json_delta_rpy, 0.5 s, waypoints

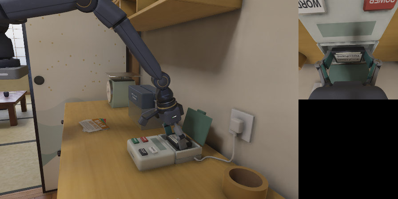R 652 -200 747, 30 0 -95, 0 100 0, 84. Camera 328 -737 1047, 37 90 -24, 93 -37 3

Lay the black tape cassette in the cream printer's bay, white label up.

{"arm": {"position": {"x": -0.1, "y": 0.3, "z": -16.5}, "rotation": {"roll": -0.1, "pitch": -0.3, "yaw": 0.0}, "grip": 0.98}}
